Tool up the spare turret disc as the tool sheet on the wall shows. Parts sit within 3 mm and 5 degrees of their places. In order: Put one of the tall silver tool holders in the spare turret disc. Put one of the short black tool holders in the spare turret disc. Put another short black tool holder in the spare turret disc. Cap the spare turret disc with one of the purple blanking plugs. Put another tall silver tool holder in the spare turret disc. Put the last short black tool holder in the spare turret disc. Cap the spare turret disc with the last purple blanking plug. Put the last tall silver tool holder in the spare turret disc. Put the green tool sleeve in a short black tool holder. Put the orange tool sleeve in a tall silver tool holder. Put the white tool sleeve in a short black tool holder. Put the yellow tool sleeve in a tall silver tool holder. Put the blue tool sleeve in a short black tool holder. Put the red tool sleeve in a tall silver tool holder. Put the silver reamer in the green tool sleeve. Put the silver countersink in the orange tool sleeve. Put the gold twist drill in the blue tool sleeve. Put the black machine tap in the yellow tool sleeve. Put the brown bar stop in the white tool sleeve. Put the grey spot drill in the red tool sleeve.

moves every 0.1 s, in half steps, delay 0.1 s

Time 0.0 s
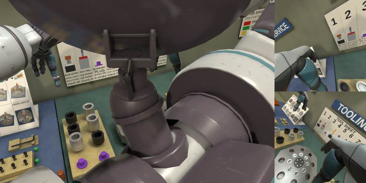C535 R527618454500600500428500570119t521486652i530630654m506630655e612483390 L405618453500600500572500430119t521513652i530370654m506370654e373566331

hold
B497498497
B489493488
B477487475
B465480462
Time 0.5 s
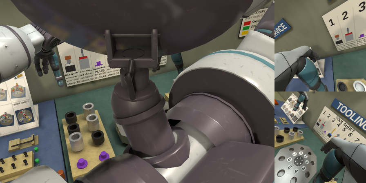C535 R536619454501600499431501572119t521486652i530630654m506630655e620483386 L413619456501600500569499428119t521513652i530370654m506370654e379566334

B455475451
B448471443
B443469439
B441469437
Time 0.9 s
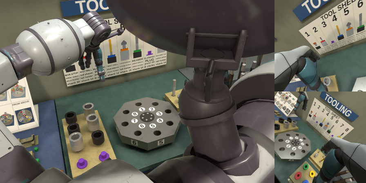C535 R585618443500600500443500582119t521486652i530630654m506630655e656483363 L465618465500600499557499418119t521513652i530370654m506370654e410566350

B442470438
B446471441
B452474448
B461478457
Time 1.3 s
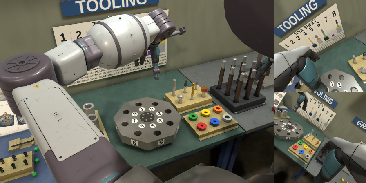C535 R635618422499600500457500590119t521486652i530630654m506630655e691483332 L520618464500600500543500410119t521513652i530370654m506370654e446566361

B471483468
B483490480
hold
hold
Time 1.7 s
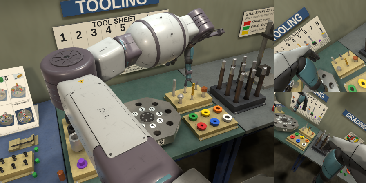C535 R653618412499600500463500593119t521486652i530630654m506630655e703483318 L541617461499600500537500407119t521514652i530370654m506370654e461566363

hold
hold
hold
hold
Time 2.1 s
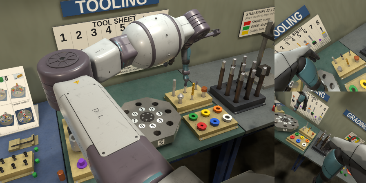C535 R651618413500600500463500593119t521486652i530630654m506630655e702483319 L539618462500600500537499407119t521514652i530370654m506370654e460566363

hold
hold
hold
hold
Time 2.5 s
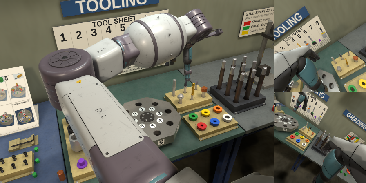C535 R651618413500600500463500593119t521486652i530630654m506630655e702483319 L539618462500600500537500407119t521514652i530370654m506370654e460566363

hold
hold
Li501500500m501500500
Li503500500m502500500
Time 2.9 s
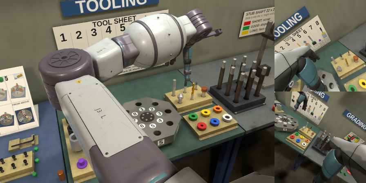C535 R651618413500600500463500593119t521486652i530630654m506630655e702483319 L540618462500600500537500407119t521514652i530371654m506370654e460566363

Li503500500m503500500
hold
hold
hold
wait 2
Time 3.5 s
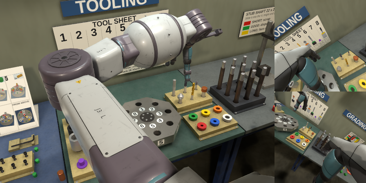C535 R651618413500600500463500593119t521486652i530630654m506630655e702483319 L540618462500600500537500407119t521514652i533371654m509370654e460566363

hold
Ri501500500m501500500
Ri503500500m502500500
Ri503500500m503500500
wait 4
R503506503502496506500i501497501m500499500 L485504499498506501500i501503501m500501500
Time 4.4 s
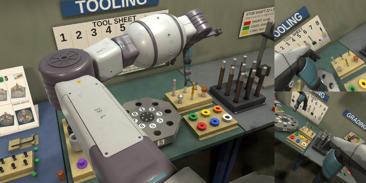C535 R651618413500600500463500593119t521486652i533629654m509630655e702483319 L540618462500600500537500407119t521514652i533371654m509370654e460566363

R506514504506492511500t500504501i501493501m500496500 L466510495496512500500t500496501i501507501m500504500
R507526508511488517500t500507501i500490501m500492500 L446516492495516498500t500493501i500510501m500508500
R507532508512486521500t500510501i500490500m500490500 L436520489495520498500t500490501i500510500m500510500
R506540511515482524500t500510500i500490500m500490500 L422522486493524498500t500490500i500510499m500510500e438514453
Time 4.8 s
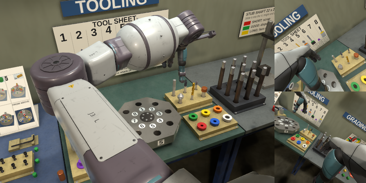C535 R652622414491599505458492590110t522492653i534620655m509624654e714495317 L532620460501600497529497404110t522508653i534380655m509376654e452569357

R502546516517480524500t500510500i500490500m500490500 L413526483492528496500t500490500i500510500m500510500e432512444
R490552519521480522500t500510500i500490500m500490500 L406526481492528496500t500490500i500510500m500510500e434516441
R482554521523480521500t500510500i500490500m500489500 L407528479492526496500t500490500i500510500m500511500e437522440
R468556524523480517500t500511500i500490500m500489500 L413526477494524496500t500489500i500510500m500511500e445520443
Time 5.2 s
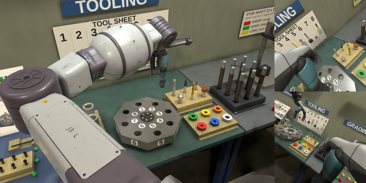C535 R650632418473595515448473581084t522505653i534607655m509611654e731521316 L514626456501600492509492401083t522495653i534393655m509389654e439572346

R459556528523480511500t500511500i500489500m500489500 L420522478496520495500t500489500i500505500m500511500e450518444
R451548529520484503500t500511500i500489500m500489500 L429522481497518497500t500490500i500505500m500505500e459516451
R448538528516488498500t500510500i500495500m500489500 L441520483497514497500t500497500i500504500m500505500e468514460
R450528525512490493500t500508500i500496500m500495500 L448516485499512498500t500498500e475514467
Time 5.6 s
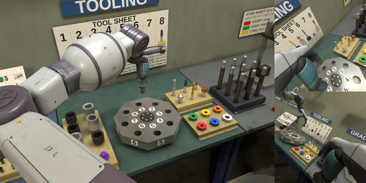C535 R641642424464590525441458568056t522519653i534593655m509596655e739547320 L499630452502599489495489401061t522482653i534402655m509400654e430575336

R447524524510490492500t500502500m500496500 L447516483499512498500t500497500i500502500e474512465
R431524532510490488500t500502500 L433526480499516498500t499500500e469514456
R411522541509488479500t500504499i500497499m500496499 L417532477499518498500t500498500i500502500m500502500
R398510553507484474500t500501500i500500499m501500500 L409536478501518497500t500499500i500499500m500501500
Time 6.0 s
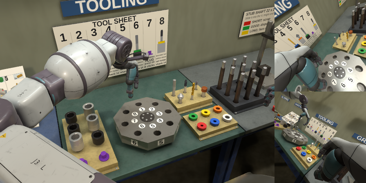C535 R628648430469590529433457560047t522524653i534591655m509591654e739564332 L486634448502599489484489402057t521481653i534404655m509403654e424579327

R395500558502484470500t500501500i500501500m500501500 L409538478503518497500t500499500i500499500
R403490559495484470500 L410542480503518497500i500499500e472522448
R411476560492482471500 L412542481504516499500
R423464563488478474500e437546617 L415544484506516500500
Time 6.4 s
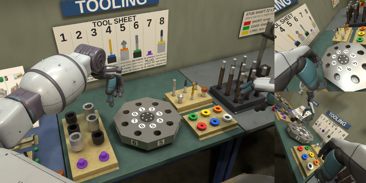C535 R608648441485595526418473551046t522525653i534591655m509591654e730576357 L467643443502600491471492405056t521480653i534404655m509404654e418584316

R434458563485476476500 L419548487509514501500
R443450566482472479500 L422548490509512501500
R451448563479472484500 L431546493509510501500
R467444561481472490500 L450534497507508502500
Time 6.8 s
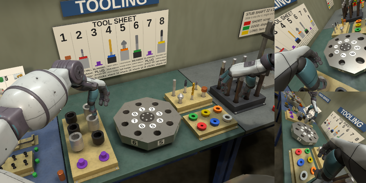C535 R595639453497599513407492536046t522525653i534591655m509591654e715581379 L451652441501600496462497407056t521480653i534404655m509404654e416590309

R480446554482474492500 L472520500505504502500
R491458540486480497500 L489508500503502501500
R496474525491488499500
R500488511496494500500e488492513 L500500500
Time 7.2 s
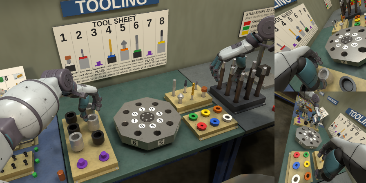C535 R591629463500600501402500521046t522525653i534591655m509591654e705582390 L445656441500600499459500409056t521480653i534404655m509404654e416592307

R500496504
hold
hold
L502520499e500498500
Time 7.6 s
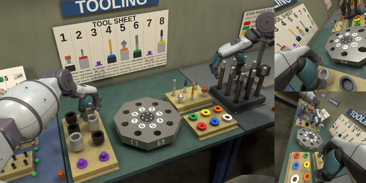C535 R590628463500600500402500519046t522525653i534591655m509591654e704581390 L445656441500600500460500409056t521480653i534404655m509404654e416592308

L503538497503500501500t500498500i500502500m500502500e500508496
L501544497t500495500i500505500m500505500
L499536498i500505500
L499526498t500496500i500505500m500505500
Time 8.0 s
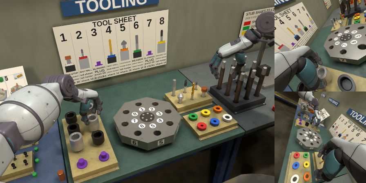C535 R591628463500600500402500519046t522525653i534591655m509591654e704580390 L445663440499600501460500409049t521477653i534407655m509408654e416594307

L500516500t500496500i500501500m501500500
Lt500496500
Lt500495499i500504499m500503499
Lt501483496i499510498m499510497
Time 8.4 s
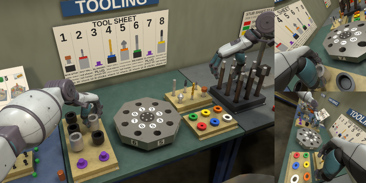C535 R591628463500600500402500519046t522525653i534591655m509591654e704580390 L445666440499600501460500409045t521474653i534409655m509408655e416595307

Lt503472492i498516496m499516495
Lt503470491i498517496m499516495
Lt503469491m500516495
hold
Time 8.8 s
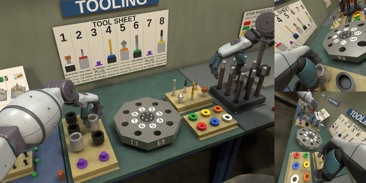C535 R590628463500600500402500519046t522525653i534591655m509591654e704580390 L445666440499600501460500409041t522472653i534411654m509411654e416595307

hold
L500494500
L502486499
L500472500
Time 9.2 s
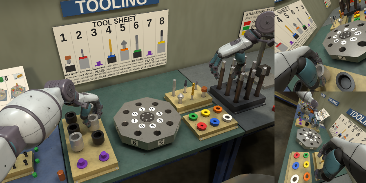C535 R590628464500600500402500519046t522525653i534591655m509591654e704580390 L445666440499600500459500409042t522472653i534411654m509411654e416595307

L501456502
L503434501
L511416502e494464502
L540420515500498500500e501464521
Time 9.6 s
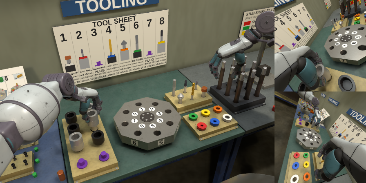C535 R590628464500600500402500519046t522525653i534591655m509591654e704580390 L446655441499600501459500409042t522472653i534411654m509411654e415591307

L572442529e513474540
L596468541500498500500e523486557
L602478546500496500500e528490560
L601488544500496500500e534496562
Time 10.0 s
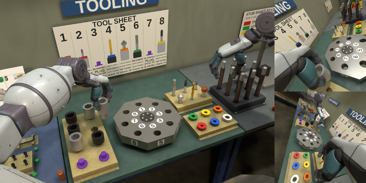C535 R591628464500600500402500519046t522525653i534591655m509591654e704581390 L463647448499600500462500408042t522472653i534411654m509411654e419587317

L601488542500496500500e535496562
L601486542e538496563
L603490541502496499500e541496564
L601488544503496501500e545494564
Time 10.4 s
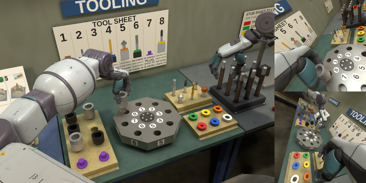C535 R590628464500600500402500519046t522525653i534591655m509591654e704581390 L483646457500600500464500407042t522472653i534411654m509411654e427587330

L599486544503496501500e549494565
L601486542502496499500e554496565
L600488540e554496561
L596494539500498500500e558498560
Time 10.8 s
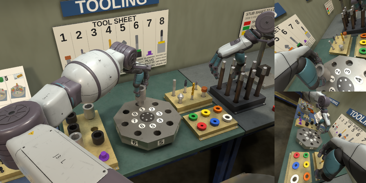C535 R590628464500600500402500519046t522525653i534591655m509591654e704580390 L504644467500600500466500406042t522472653i534411654m509411654e438586344

L584500537e556500554
L558508524502498499500e539506537
L529514510e519510516
L506510500e503504503
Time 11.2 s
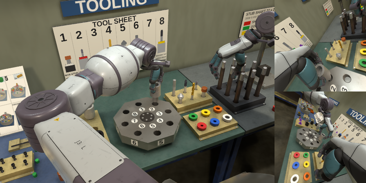C535 R591628464500600499402500519046t522525653i534591655m509591654e704580390 L517647473499600500468500405042t522472653i534411654m509411654e446587352

hold
hold
hold
hold
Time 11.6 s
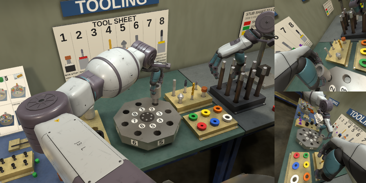C535 R590628464500600500402500519046t522525653i534591655m509591654e704580390 L517648472500600501468500405042t522472653i534411654m509411654e446587352

L500494500
L498498501501500502500
L499508503
L499522503
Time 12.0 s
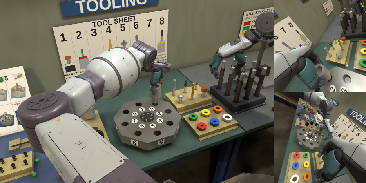C535 R590628464500600500402500519046t522525653i534591655m509591654e704580390 L517649473499600501468500405042t522472653i534411654m509411654e447588352

L499530503
L498532501
L500532500
L499530498
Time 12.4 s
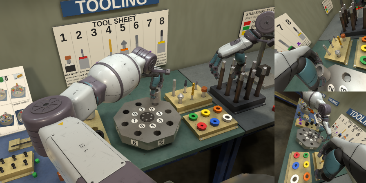C535 R590628464500600500402500519046t522525653i534591655m509591654e704580390 L516656473499600500468500405042t522472653i534411654m509411654e448592352

L500522500
L500516500t501484497i499508499m500508498
L502508499t500499500i500500501m500501500
L499506498t499500500i500499500m500499500
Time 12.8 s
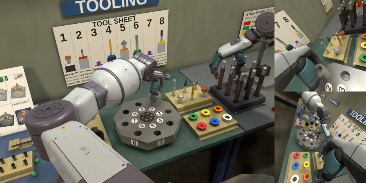C535 R591628463500600500402500519046t522525653i534591655m509591654e704580390 L516660473499600501468501405043t522474653i534410655m509410654e448594352

Lm500499500
Lt500500499i500499500m500499500
R500500500 Lt500501500i500499500m500499500
Lt500504500i500495500m500495500
